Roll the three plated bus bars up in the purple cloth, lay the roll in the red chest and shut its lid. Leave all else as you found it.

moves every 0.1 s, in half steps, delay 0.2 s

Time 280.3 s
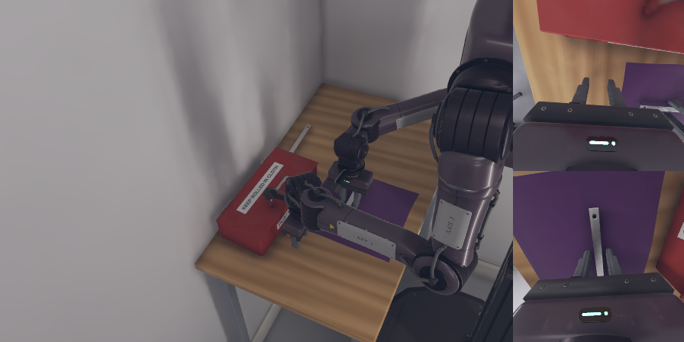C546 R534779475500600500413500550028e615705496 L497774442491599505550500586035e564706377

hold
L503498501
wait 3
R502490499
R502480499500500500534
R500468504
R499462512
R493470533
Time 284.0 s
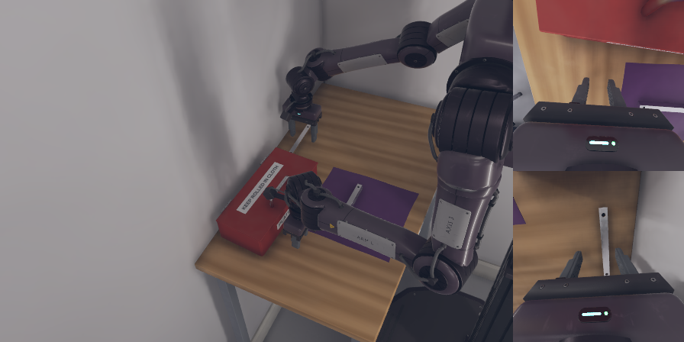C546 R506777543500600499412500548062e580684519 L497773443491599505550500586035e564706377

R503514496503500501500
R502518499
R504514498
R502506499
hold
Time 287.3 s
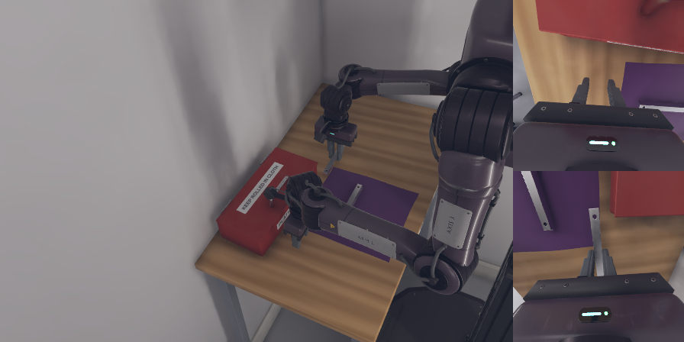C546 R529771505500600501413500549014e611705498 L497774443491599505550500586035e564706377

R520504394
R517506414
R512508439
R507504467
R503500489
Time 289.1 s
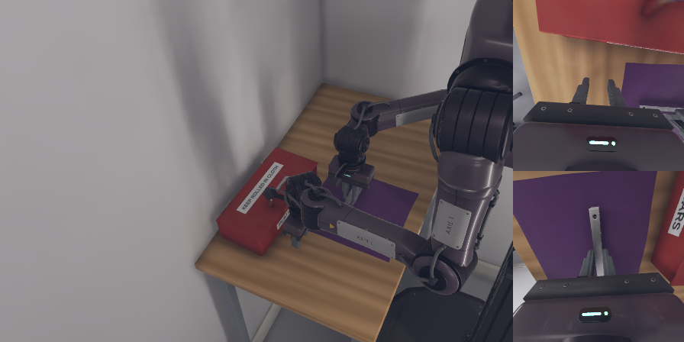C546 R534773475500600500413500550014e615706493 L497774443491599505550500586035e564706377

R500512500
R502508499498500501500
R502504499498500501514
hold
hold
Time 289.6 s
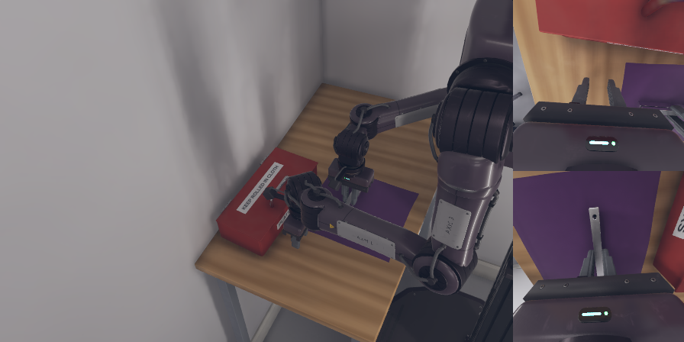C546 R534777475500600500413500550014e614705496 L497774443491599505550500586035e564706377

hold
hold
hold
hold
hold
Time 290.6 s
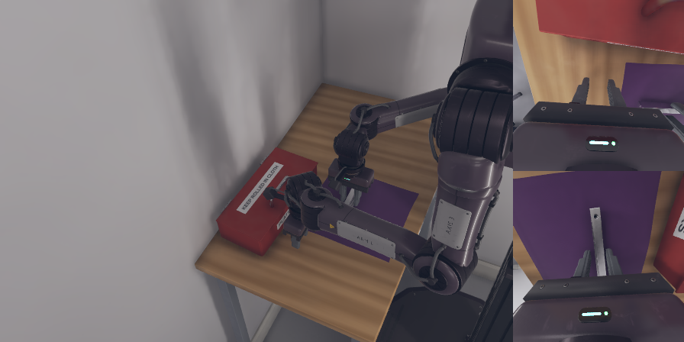C546 R534777475500600500413500550028e614705496 L497774443491599505550500586035e564706377

R503468501 L507502555
R500462504500506500500 L509506572
R500470516501518502500 L509514568
R498484526499532503500 L508518553
R495494537499546503500 L505512531
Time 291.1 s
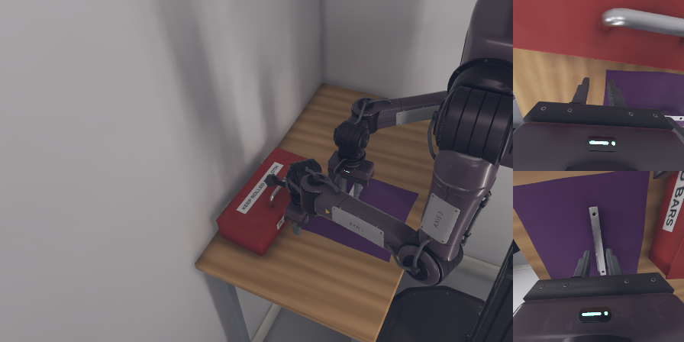C546 R533769476499600500417499556034e616706489 L499776457491599505550500586035e556706384

R492498545500558504500 L504502512
R493500549498562505500
R494500551498562505500 L502498499
R494498551500564504500
R492498552500564504500
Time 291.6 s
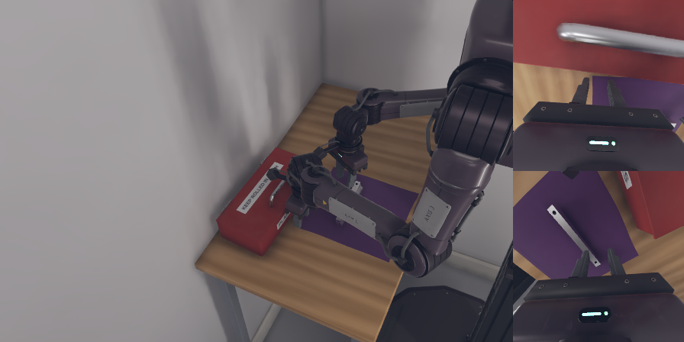C546 R532769487496600500452498588034e619706490 L499777461491599505550500586035e554706386

R492498552498564505500
R494500551498564505500
R493500549498562505500
R494502548500560504500
R495514541500552504500
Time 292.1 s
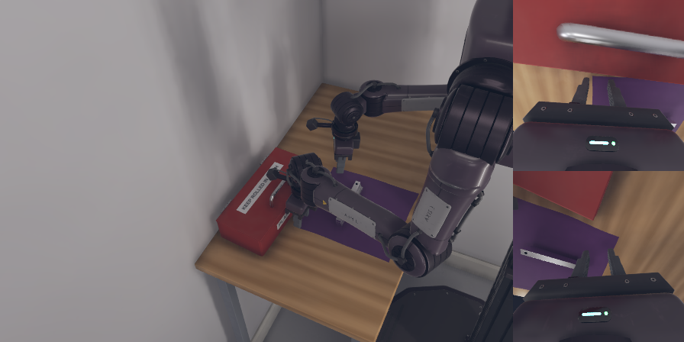C546 R529769502492600502513499599034e621706491 L499777462491599505550500586035e554706386

R495526532499540503500
R497534520501524502500
R500534509501512502500
R501522502
R502508499
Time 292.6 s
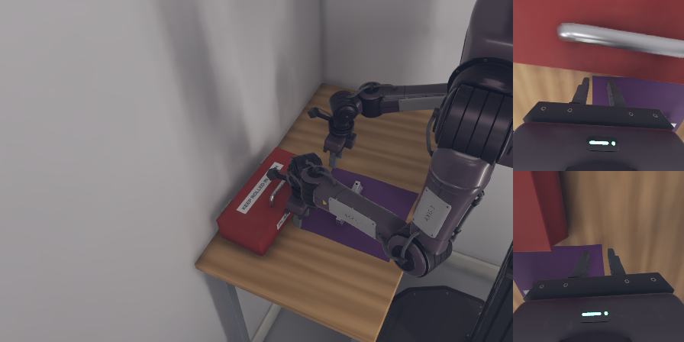C546 R528775511491599505549500587034e620706493 L499777462491599505550500586035e554706386

hold
hold
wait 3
R499498498
hold
R501498497
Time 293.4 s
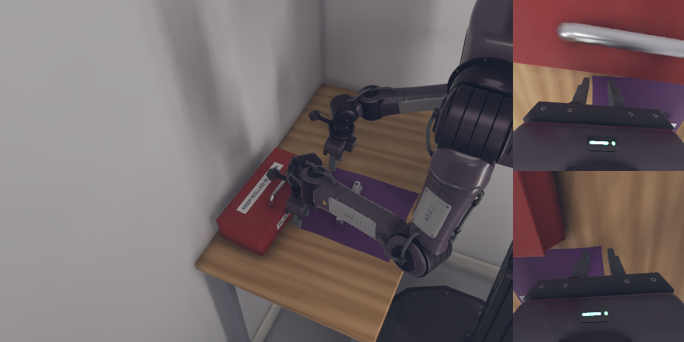C546 R528777512491599505550500587034e620706494 L499777461491599505550500586035e554706386

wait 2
R502504499 L502504499
R502510499 L502508499
R500516500 L501516497
R499520498500500500500 L501522497
R501518497 L501520497
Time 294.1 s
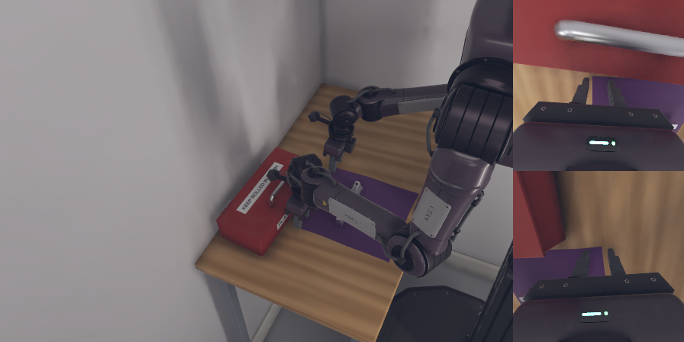C546 R528779511491599505550500586034e620706494 L499778461491599505550500586035e554706386

R501514497 L502512499
hold
R502504499500500500493 L504502498500500500493
R501504497 L503504501
R499504494499500498487 L505504504499500498486
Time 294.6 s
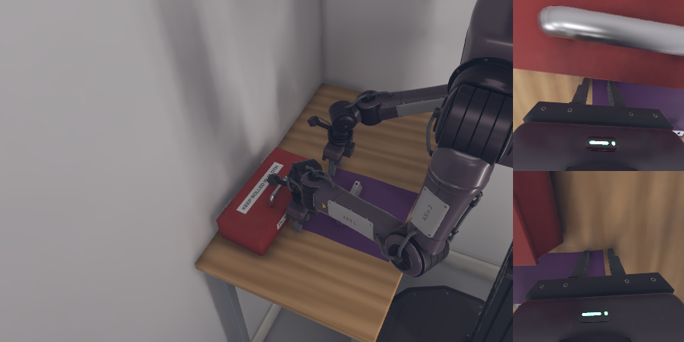C546 R527782511491599505550500586034e619706495 L499782461491599505550500586035e553705386

R498504492 L506502506
R499504494502500499490 L506502506500498500486
R499504494 L505502504
R502504495502500499494 L504502503498500501493
R501504493 L505502504498500501493
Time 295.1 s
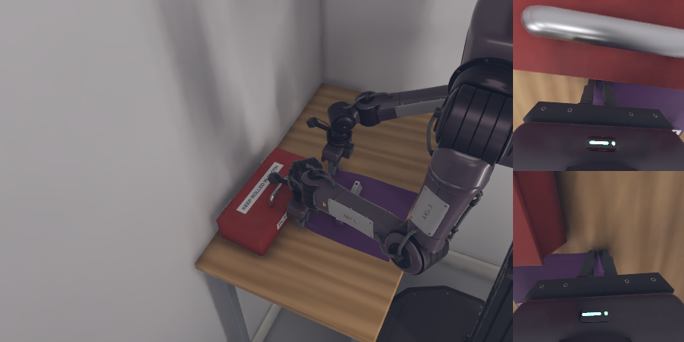C546 R526782509491599505550501587013e617706495 L500782463491599506550499587014e553705388

R499504494 L506502503
R500504491500500500495 L506502503
R500504491 L506502503
R501504493
L503502501
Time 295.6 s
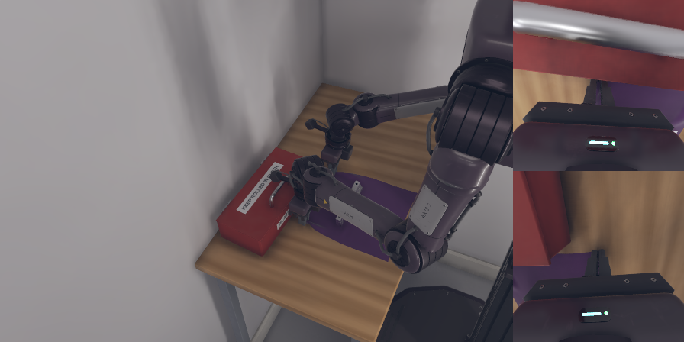C546 R525782508491599505550500587002e617706495 L501782464491599505550500587008e553705388

hold
hold
R503500496 L504500498
R503498496 L504496498
L501496497
hold
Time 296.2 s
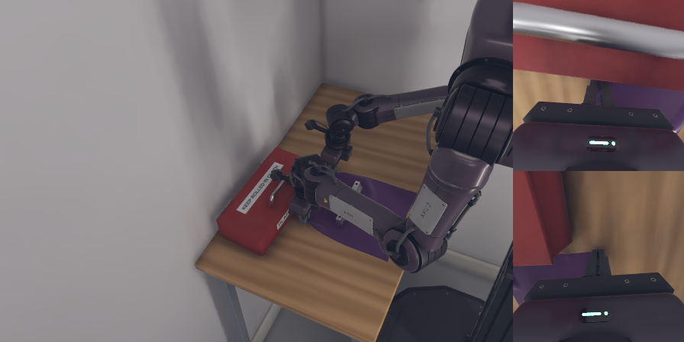C546 R525782508491599505550500587002e617706495 L501782465491599505550500587008e553705389

hold
hold
R505490497501500502500 L505490497501500502500
R509480495503500505500 L509480495503500505500
R514468492505500509500 L514468492505500509500
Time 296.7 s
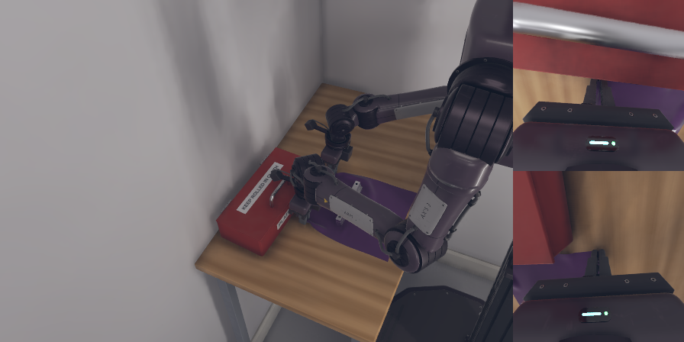C546 R525782507491599505550500587002e617706495 L501782465491599505550500587008e553705388

R522458490507500512500 L521458489507500512500
R531454486508500514500 L529456482508500514500
R537458480508500514500 L536458478508500514500
R540466478508500514500 L540464476509502513500
R544474476509500513500 L543474475509502513500
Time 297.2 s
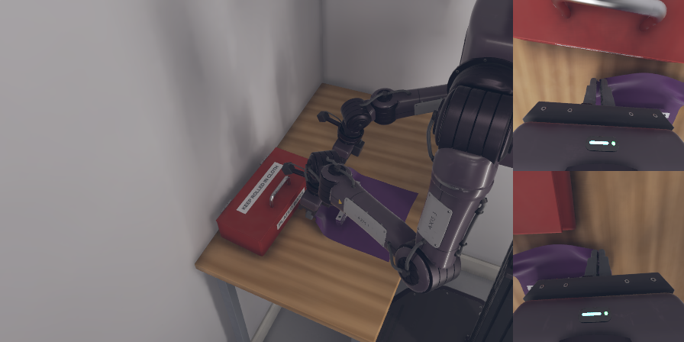C546 R532771504479597512550500587002e633705498 L508771461479597511550500587008e556704373

R549482473509500513500 L548484472508500514500
R551492472508500514500 L550494471508500514500
R549506473505500513500 L548508472508500514500
R546518475507500512500 L543522475508500514500
R535528481507500512500 L531532481507500512500e446478497
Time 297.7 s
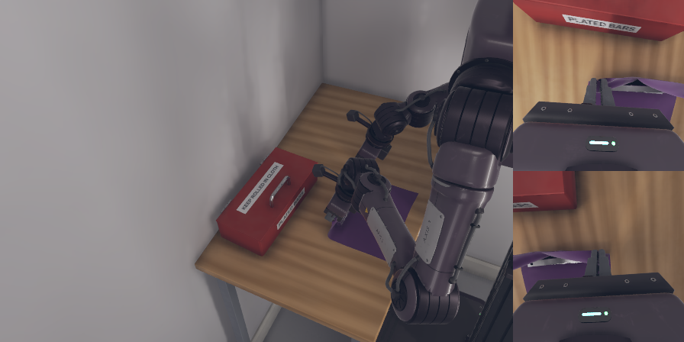C546 R544767497468593518550500587002e645698512 L519767454468593519550500587008e549698357

R524534489506500511500 L518534488505500509500
R514526492504500507500 L509522495503500505500
R507512496 L506510499502500504500
R504504498503500501500
hold
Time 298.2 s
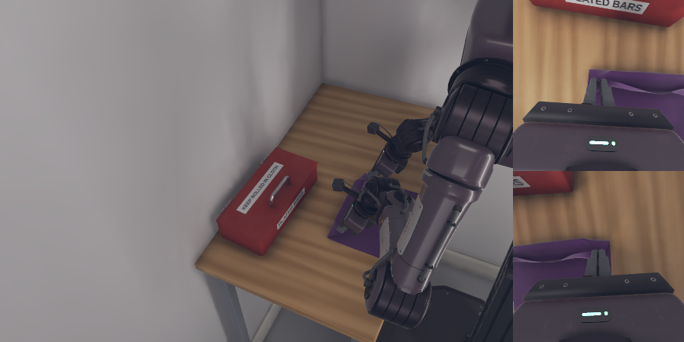C546 R551774494460589523550500586002e645694521 L524774450460589523550500587008e537693355

hold
hold
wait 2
R504500498500500500520 L502500499500500500514
hold
R502498499
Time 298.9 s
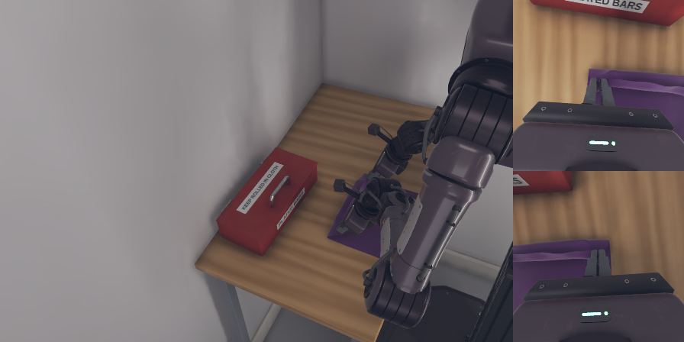C546 R551774494460588524550500586002e645694521 L525774450459588523550500587008e537693356

hold
hold
hold
R507498496499500498500 L507496496499500498500
R515496494497500495500e507494505 L515494490497500495500
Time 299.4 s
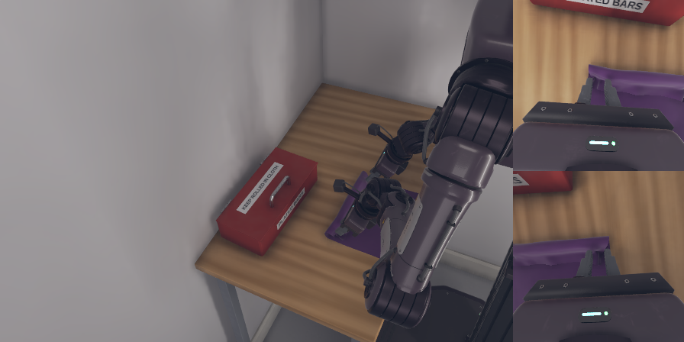C546 R551774494460588524550500586022e645694521 L525774450459588523550500587022e537693356

R531494490494500489500e518490504 L526494477494500489500
R550494482488500482500e536490492 L538494466491500482500
R562496476485500476512e548492476 L551496459488500477512
R568500475487500475500e552498458 L556500456487500475500
R567506473487500475500e552504440 L559506457486500474500
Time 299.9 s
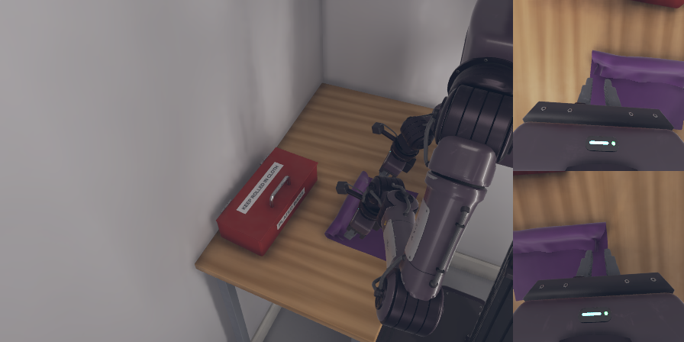C546 R559773491470594517550500587022e649692521 L531773445469594518550500587022e541692351

R564512472486500474500e545506428 L560512459486500474500
R560514472486500474500 L557514462485500476500
R554514473488500477500 L552514470486500478500
R540512478491500482500 L542512477491500482500
R525506487494500489500 L526506486494500489500
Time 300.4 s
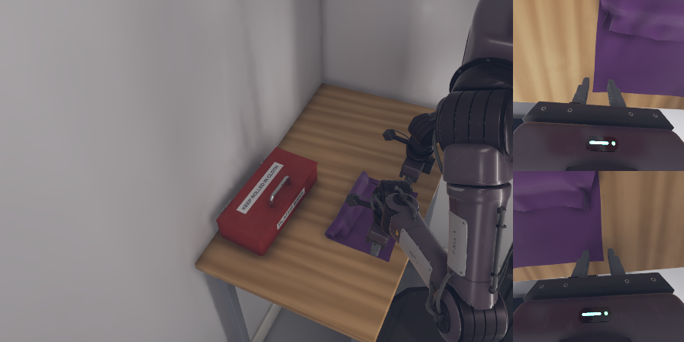C546 R576776483494600504550500587034e662692504 L547776433493600504550500587034e563694346

R511502494 L512502493497500495500
hold
R500500500
hold
hold
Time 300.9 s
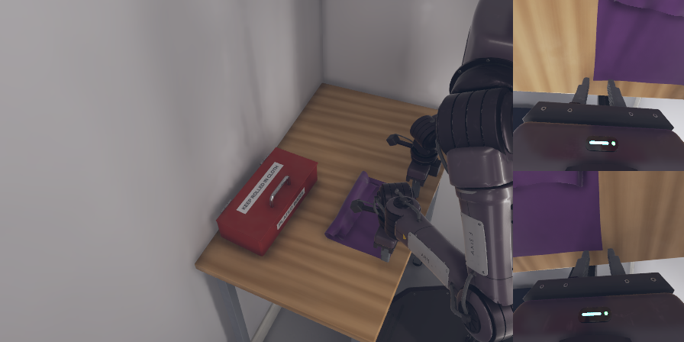C546 R581777481500600500550500587034e664693496 L552777431500600500550499587034e573695348

R500504500 L502504499
R500510500 L500510500
R497516499 L500518500498500501500
R496522500 L501524502
R496522502 L500520500
R498516501 L500514500
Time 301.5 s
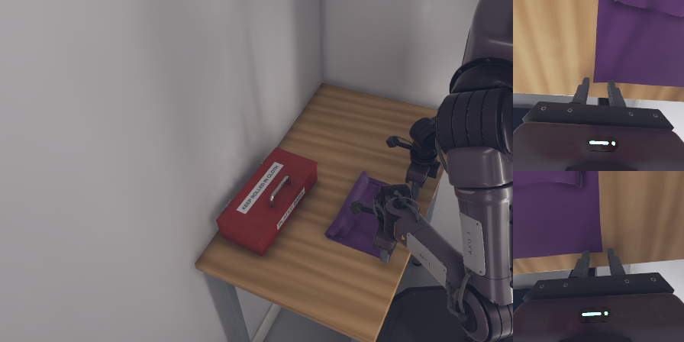C546 R581779481500600500550500587034e663693496 L552780431500600500550500587034e572695349

L502508499
R502506499500500500494 L502504499500500500494
R501506497 L503504501
R499506494500500500487 L505504504500500500487
R498506492 L506504506
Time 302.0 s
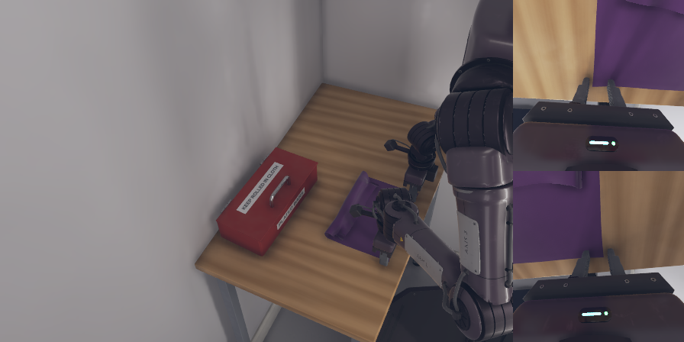C546 R580782481500600500550500587033e662694496 L552783431500600500550500587034e571696350

R499504494502500499487 L506504506498500501481
R500504496 L504504503
R500506496501500497493 L504504503498500501493
R499506494 L505504504
R500504496 L504504503
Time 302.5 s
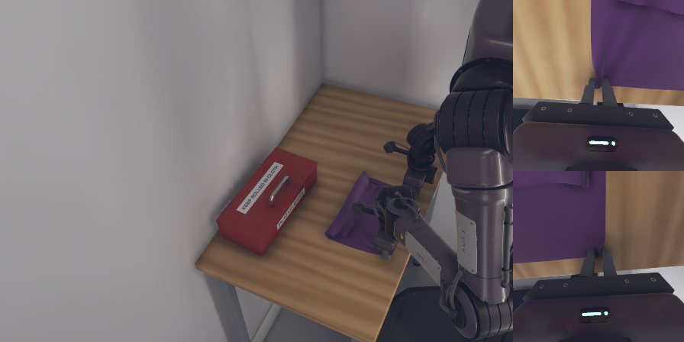C546 R579782479499600500550501587008e661695496 L553783433500600500550500587009e569697351

R499506494 L505504504
R499506494 L506504506
hold
hold
hold
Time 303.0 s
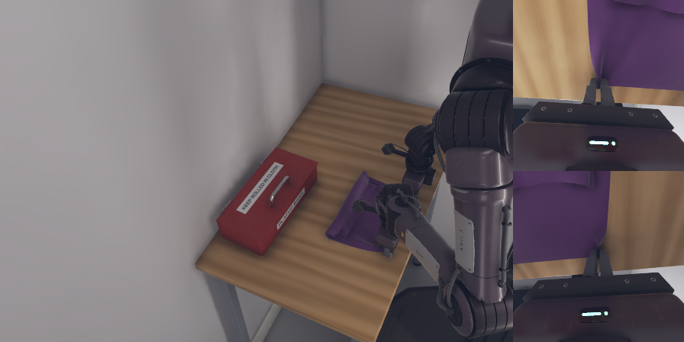C546 R578782477500600500550500587006e660696497 L554783435499600500550501587008e569697352

R502504499
R502502499 L502502499
R502498499 L502498499
R502498499500500500495
hold
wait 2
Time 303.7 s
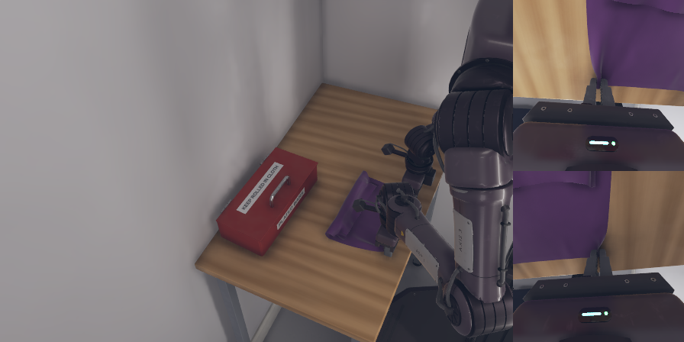C546 R578782477500600500550500587005e660696497 L554782435500600499550501587008e569697352

hold
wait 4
L501500497
hold
hold
hold
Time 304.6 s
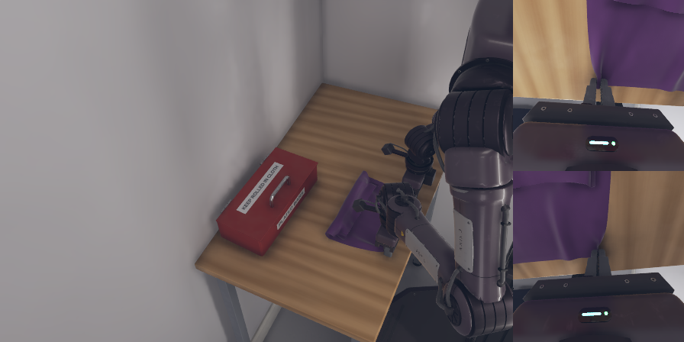C546 R578782477500600500550500587002e660696497 L554782434500600499550501587008e569697351

R498490501 L496490502
R491478505 L491478505
R482460509499500498500 L482460512499500498500
R472448515 L473448517498500496500
R460448524499500498500 L460448522
R451454531498500496500 L449456528499500498500
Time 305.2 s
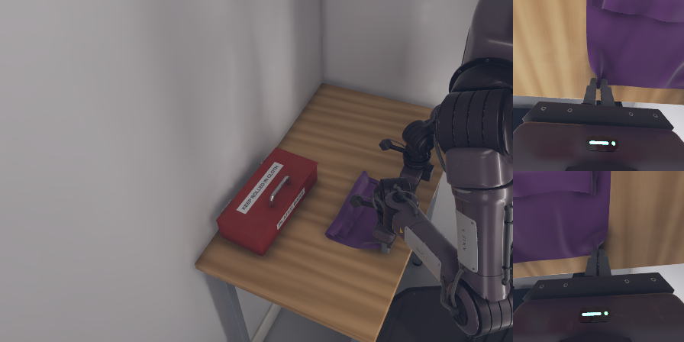C546 R575777479501600499550500587002e660696493 L551777436500600499550501587008e572698353

R443464533498500496500 L442464531498500496500
R439472535 L438472533498500496500
R437480539501500497500 L437480534
R436490537498500496500 L435488535497500499500
R438502536 L436500532496500497500
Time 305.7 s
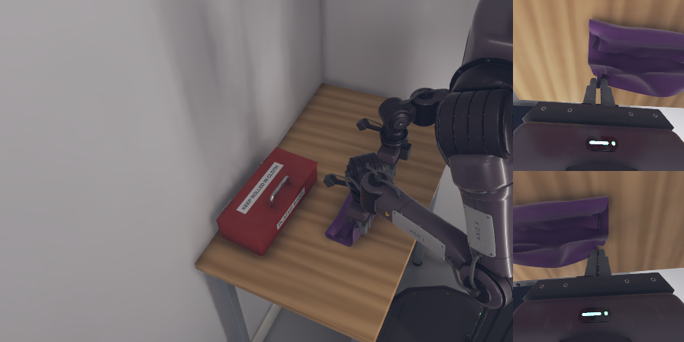C546 R559765488503600498550500586002e644703479 L535766445504600498550500587008e580704373

R438512536499500498500 L437510534
R442522536501500497500 L438520533499500498500
R446530531499500498500 L442528531
R455534526 L451534527499500498500
R465532519500500500500 L461532521
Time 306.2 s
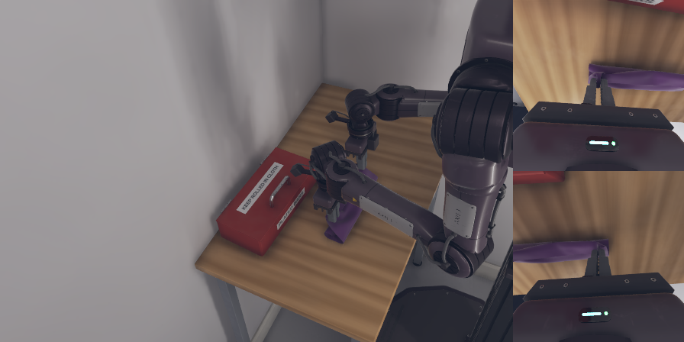C546 R543768498507600496550500587002e627706481 L519767454506600496550501586008e571706387

R481520510 L475522513
R493508504500500500500 L488510507
hold
hold
hold
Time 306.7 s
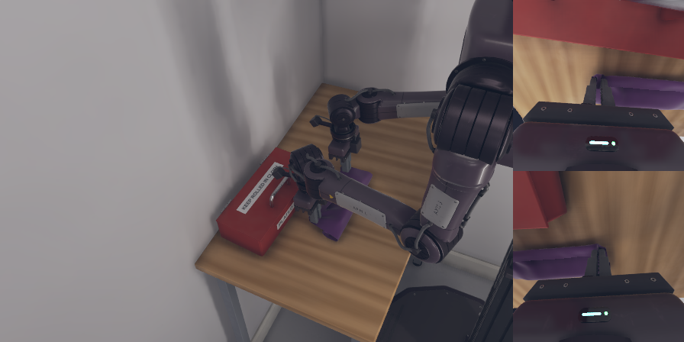C546 R535775503508600495550500587002e618706485 L509775460507600495550501586008e562706394

hold
hold
R502498499500500500520 L502500499500500500514
R502498499
hold
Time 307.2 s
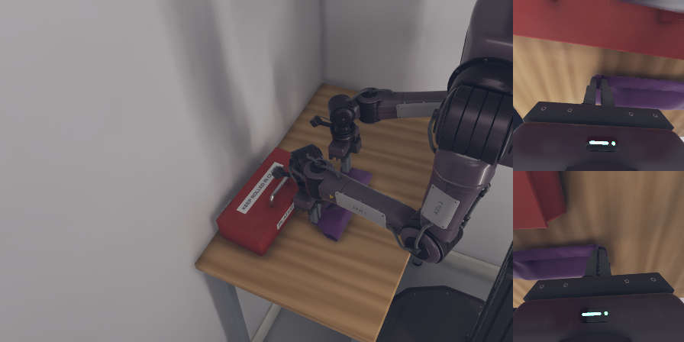C546 R535775503508600495550500587002e618706485 L509775460507600495550501586008e561706394

hold
hold
hold
L500498500
R501492502501500502500 L497492499501500502500
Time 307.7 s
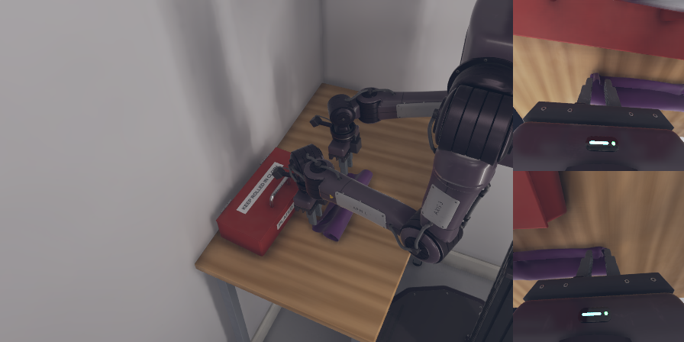C546 R535775503508600495550500587022e618706485 L509775460507600495550501586022e561706394

R498484505503500505512 L496486500502500504500
R493474508505496509500 L494476501504502507500
R492466511507492512500 L493470504506508511500
R491466512508480514500 L503476505507522508500
R490470510507468512500 L516486509505534504500
